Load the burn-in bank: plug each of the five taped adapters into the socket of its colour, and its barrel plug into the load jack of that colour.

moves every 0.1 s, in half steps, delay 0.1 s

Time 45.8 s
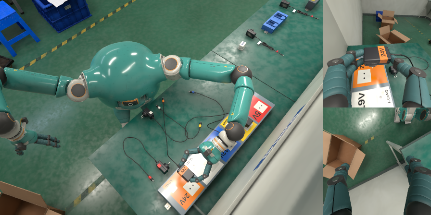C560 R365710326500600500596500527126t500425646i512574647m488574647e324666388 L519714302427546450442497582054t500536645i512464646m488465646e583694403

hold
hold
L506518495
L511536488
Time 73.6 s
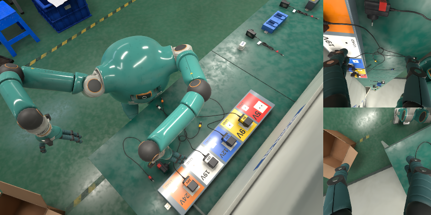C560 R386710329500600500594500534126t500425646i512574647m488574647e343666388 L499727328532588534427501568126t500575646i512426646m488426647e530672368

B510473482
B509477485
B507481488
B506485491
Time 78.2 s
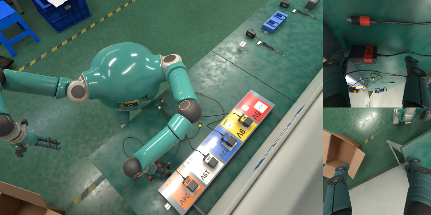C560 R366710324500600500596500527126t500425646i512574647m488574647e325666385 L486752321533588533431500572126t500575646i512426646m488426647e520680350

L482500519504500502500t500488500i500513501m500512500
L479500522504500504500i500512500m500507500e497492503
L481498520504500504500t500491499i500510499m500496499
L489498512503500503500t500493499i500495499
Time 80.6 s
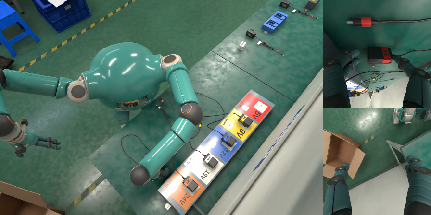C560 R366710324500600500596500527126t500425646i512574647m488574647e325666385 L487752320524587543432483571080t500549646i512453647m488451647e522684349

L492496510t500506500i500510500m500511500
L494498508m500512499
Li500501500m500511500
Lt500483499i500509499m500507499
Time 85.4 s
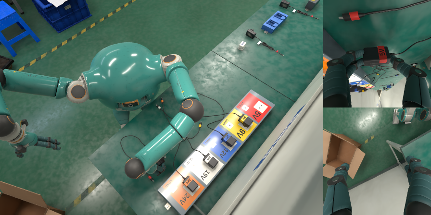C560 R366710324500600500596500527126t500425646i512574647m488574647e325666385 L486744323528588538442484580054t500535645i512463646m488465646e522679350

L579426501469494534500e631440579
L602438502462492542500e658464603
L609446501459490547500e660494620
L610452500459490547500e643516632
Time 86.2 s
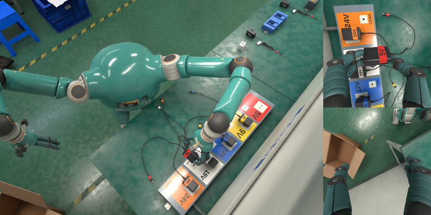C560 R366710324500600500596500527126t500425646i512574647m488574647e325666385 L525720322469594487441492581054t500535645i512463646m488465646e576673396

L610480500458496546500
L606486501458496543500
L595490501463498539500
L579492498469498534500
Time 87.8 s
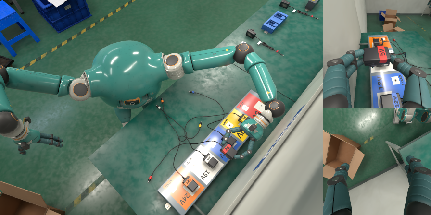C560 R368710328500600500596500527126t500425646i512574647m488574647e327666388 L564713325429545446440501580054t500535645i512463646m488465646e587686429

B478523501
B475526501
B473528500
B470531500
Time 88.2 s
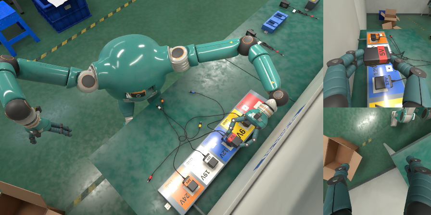C560 R376710341500600500596500528126t500425646i512574647m488574647e334666400 L572713338429545446440501580054t500535645i512463646m488465646e594686441

B468533501
B467535501
B466536501
B465537501
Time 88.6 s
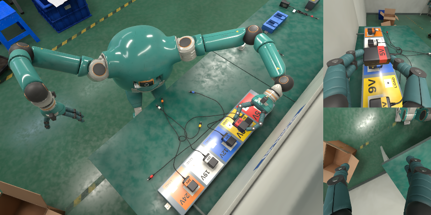C560 R387710358500600500596500528126t500425646i512574647m488574647e344666417 L583713356429545446440502580054t500535645i512463646m488465646e605686458

B465537501
B465537501
B465536501
B466535500
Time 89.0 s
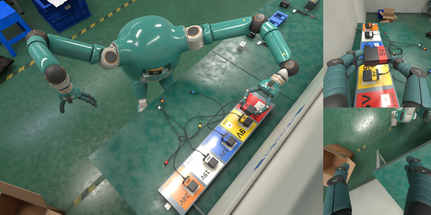C560 R397710375500600500596500528126t500425646i512574647m488574647e356666436 L593713374430545445439502580054t500535645i512463646m488465646e616686478

B469534500
B471532501
B473529501
B475526500
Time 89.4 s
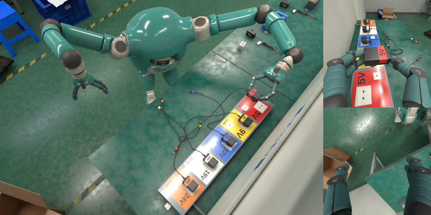C560 R409710395500600500596500528126t500425646i512574647m488574647e366666454 L606713394430545445439501579054t500535645i512463646m488465646e627686496

B478522500
B481519501
B485515501
B489512500
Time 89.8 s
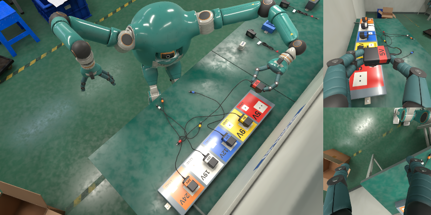C560 R416710407500600500596500528126t500425646i512574647m488574647e374666466 L612713406430545445439502579054t500535645i512463646m488465646e634686509

B493508500
hold
hold
hold
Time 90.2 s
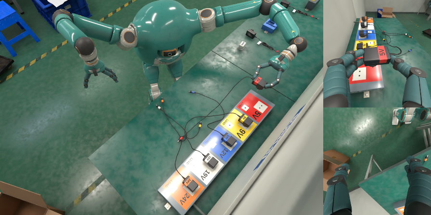C560 R418710410500600500596500528126t500425646i512574647m488574647e376666471 L614713409430545445439502579054t500535645i512463646m488465646e637686514

hold
hold
hold
hold
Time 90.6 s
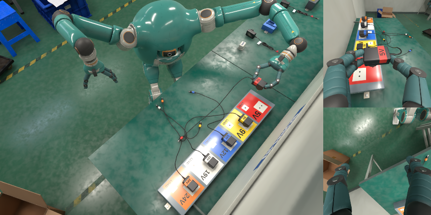C560 R418710410500600500596500528126t500425646i512574647m488574647e376666470 L614713409430545445439502579054t500535645i512463646m488465646e636686513

hold
L506516489
L512530478
L513534475e504520472
L512530481e507532478
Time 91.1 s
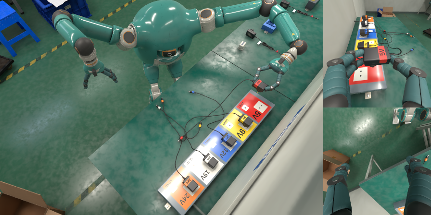C560 R418710410500600500596500528126t500425646i512574647m488574647e376666470 L615716407430545445439501579054t500535645i512463646m488465646e637686511

L511530485500500500500e507534481
L511528485e505530482
L514534482e505538479
L517542480e504544478
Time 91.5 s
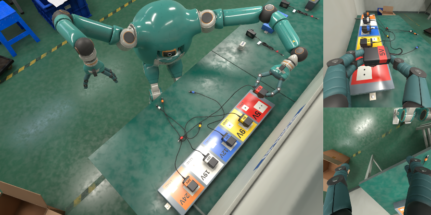C560 R418710410500600500596500528126t500425646i512574647m488574647e376666470 L618723403429545446439501580054t500535645i512463646m488465646e638693506

L515542484499500501500e504544480
L513532488e504534486
L507520493e499520490
L503506497e499508499
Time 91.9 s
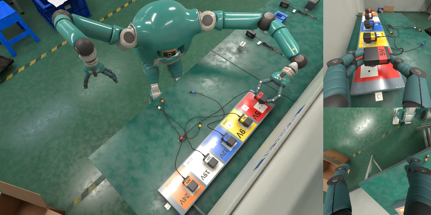C560 R418710410500600500596500528126t500425646i512574647m488574647e376666470 L621731399429545445439501580054t500535645i512463646m488465646e638702502

hold
hold
hold
hold
L502504496501502499500
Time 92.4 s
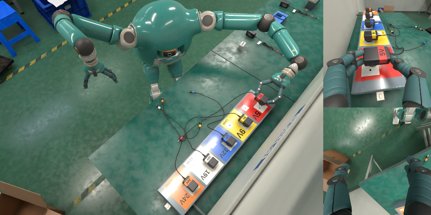C560 R418710410500600500596500528126t500425646i512574647m488574647e376666470 L622733399429545445439502580054t500535645i512463646m488465646e638703501

L505508493503502497500
L507508493
L507508493503500497500
L504510496
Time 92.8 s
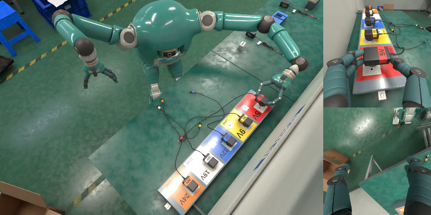C560 R418710410500600500596500528126t500425646i512574647m488574647e376666470 L622734398429546446440501580054t500535645i512463646m488465646e638704499

L501510499
L501512501
L500514500
L500518500e500520503
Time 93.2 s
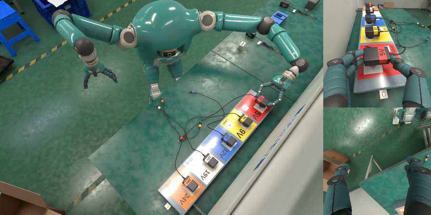C560 R418710410500600500596500528126t500425646i512574647m488574647e376666470 L623737397430547447440501580054t500535645i512463646m488465646e638705498

L500522500e500524503
L501530501504500499500
L503534500509502498500
L504538502510502496500
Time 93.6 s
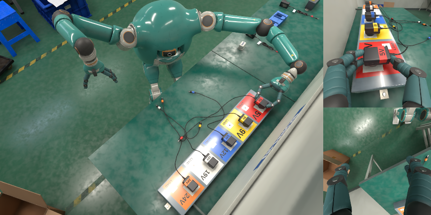C560 R418710410500600500596500528126t500425646i512574647m488574647e376666470 L623740397430547447440501580054t500535645i512463646m488465646e638709498

L504544502510500496500
L504542502
hold
L504536502509500498500
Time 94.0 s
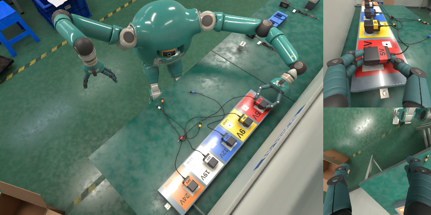C560 R417710410500600500596500528126t500425646i512574647m488574647e376666470 L623741397430549448440500580054t500536645i512464646m488465646e638710497

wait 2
L503522500503500500500
L501508501500500500500
L500500500499500501500
L500494500499500501500
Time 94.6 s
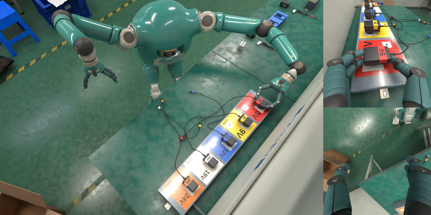C560 R418710410500600500596500528126t500425646i512574647m488574647e376666470 L623741397430548448441501580054t500536645i512463646m488465646e638710498

L500494500499500501500
hold
hold
L500498500t500480495i500516497m500515497
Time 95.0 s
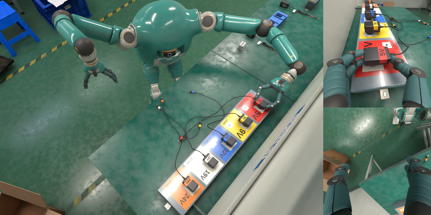C560 R418710410500600500596500528126t500425646i512574647m488574647e376666470 L623741397430547447440501580055t500536645i512463646m488465646e638710498

L500502500t500499500i500501500m500501500
Lt500501500i500499500m500499500
Lt500502500i500497500m500497500
Lt500503500i500497500m500496500
Lt500504500i500496500m500495500
Lt500504500i500497500
Li500499500
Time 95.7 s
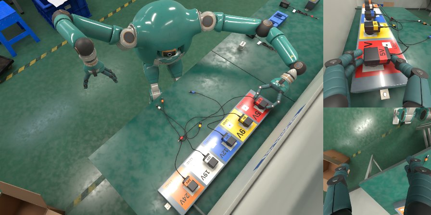C560 R418710410500600500596500528126t500425646i512574647m488574647e376666470 L623741397429547447440501580065t500541645i512459646m488460646e638710498

hold
L500502500
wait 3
L511486509
L522472518
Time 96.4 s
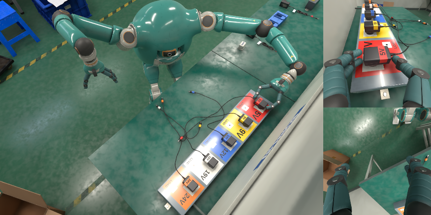C560 R418710410500600500596500528126t500425646i512574647m488574647e376666470 L623742397429547447441501580067t500543645i512458646m488458646e638710498

L529460523
L530454521
L526448520
L523444517
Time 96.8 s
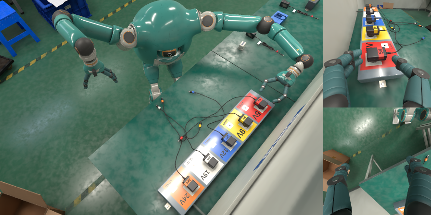C560 R418710410500600500596500528126t500425646i512574647m488574647e376666470 L630732402429547447440501580067t500543645i512458646m488458646e638706500

L516454512
L511468509
L506482503
hold
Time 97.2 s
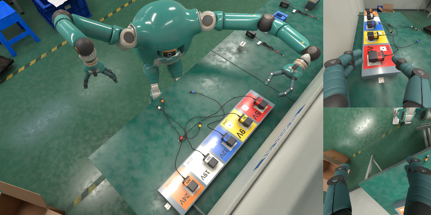C560 R418710410500600500596500528126t500425646i512574647m488574647e376666470 L633723405429547447441501580067t500543645i512458646m488458646e638703501

hold
hold
hold
R500492500e507482507 L499492501e500502500
R500480500e512460516 L499478501e500498500
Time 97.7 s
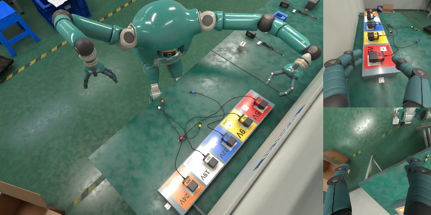C560 R418710410500600500596500529126t500425646i512574647m488574647e376666470 L633722405429547447440501580067t500543645i512458646m488458646e638703500

R500468503e513444518 L501466501499500499500e499488499
R499456501497500500500e512438516 L500456500e497478497
R500448500e512436513 L500446500e495472494
R500446500e512438511 L500444500500500500500e496468493
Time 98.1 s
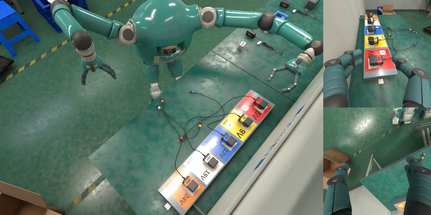C560 R418701410500600499596500528126t500425646i512574647m488574647e379655474 L633713405430547447441502580067t500543645i512458646m488458646e638700500

R499452501e507446507 L500450500e496468496
R499458501e503452506 L499456501e494468497
R500462500e501454504 L500460500497500500500e494466497
R500462500499500499500e500454503 L500460500e493466495
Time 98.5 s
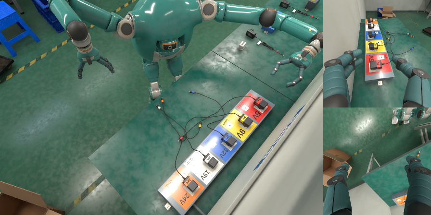C560 R418691410500600499596500528126t500425646i512574647m488574647e381643476 L633703405430547447440502580067t500543645i512458646m488458646e637693499

R501458501e497454503 L500456500e492464494
R500458503e497454503 L500456500e489460494
R500460500e496456498 L500460500e489460494
R500460500e494458497 L501460501e486460494
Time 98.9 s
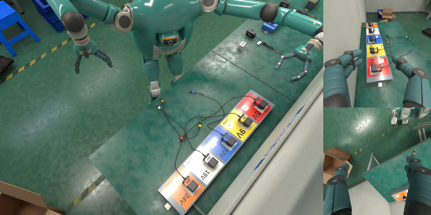C560 R418681411501600498596500528126t500425646i512574647m488574647e380632476 L633692405430546446440503580067t500543645i512458646m488458646e635684498

R500462500499500501500e492462497 L500462500e485458492
R500464500e492464494 L500464500e481456491
R500468500e495464494 L500470500e477456486
R500476497503500500500e507450499 L500480497e470454479
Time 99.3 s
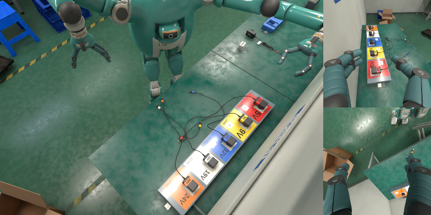C560 R418672411500600498596500528126t500425646i512574647m488574647e379624476 L633683405430546446440503580067t500543645i512458646m488458646e631675496

R502490496e522442504 L499498496503500500500e466462474
R503504494504500502500e524460500 L500510494506500500500
R502510496e513488494 L502516496
R500506497e500504497
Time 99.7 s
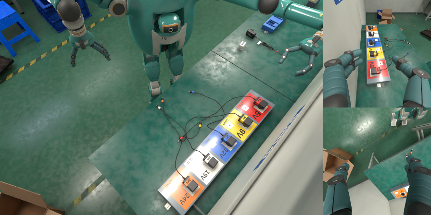C560 R418671410499600501596500528126t500425646i512574647m488574647e382613476 L633684405429547448441500580067t500543645i512458646m488458646e625667491

Re497502506
hold
hold
hold
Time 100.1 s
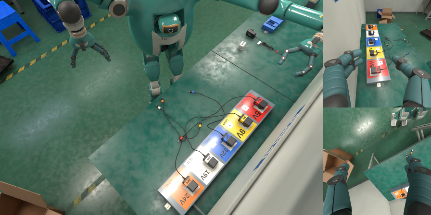C560 R418671410500600500596500528126t500425646i512574647m488574647e383613475 L633684405429547447441501580067t500543645i512458646m488458646e625668490

hold
R500498500
hold
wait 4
L491506519
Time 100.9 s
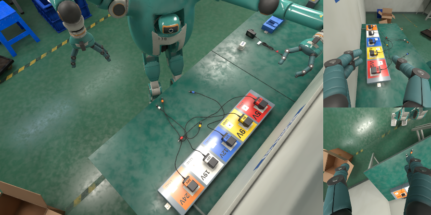C560 R418671410500600500596500528126t500425646i512574647m488574647e383613475 L633684405429547447441501580067t500543645i512458646m488458646e625668490

L481514542
L471522564
L462524577500500500500
L455530587501500499500
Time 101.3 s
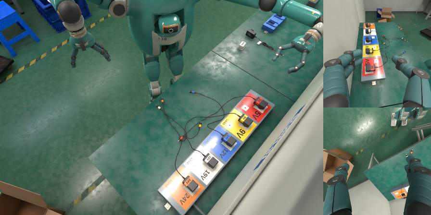C560 R418671410500600500596500528126t500425646i512574647m488574647e383613475 L628688415430548447440501580068t500543645i512458646m488458646e631673505

L450532591
L453532588
L456530583500502500500
L459528574503502500500
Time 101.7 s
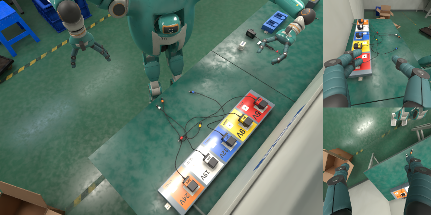C560 R418671410500600500596500528126t500425646i512574647m488574647e383613475 L618694434431549447440501580068t500543645i512458646m488458646e635673533

L464526568e491500573
L472520555e490526555
L481516542e489538542
L490510525e493526522
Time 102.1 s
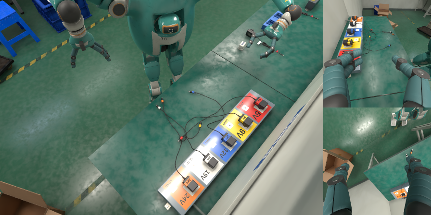C560 R418671410500600500596500528126t500425646i512574647m488574647e383613475 L611699447431550448440501580068t500543645i512458646m488458646e633672549

Le497510508
hold
L500500500
L500502500501500499500
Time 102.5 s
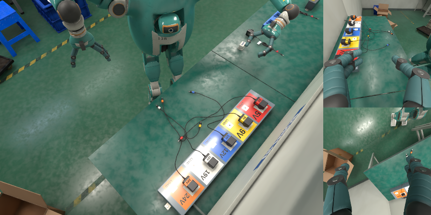C560 R418671410500600500596500528126t500425646i512574647m488574647e383613476 L610700450430549448440500580068t500543645i512458646m488458646e632676552

B501498504
B503493515
B505487529
B508482543
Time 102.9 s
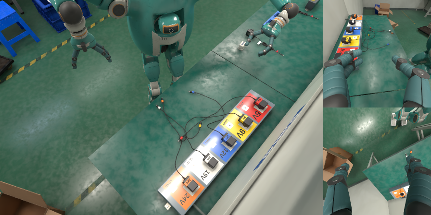C560 R419670408500600500595500530126t500425646i512574647m488574647e383613473 L611700451432550447439500579068t500543645i512458646m488458646e631676554

B510477555
B512473563
B513471568
B514470571
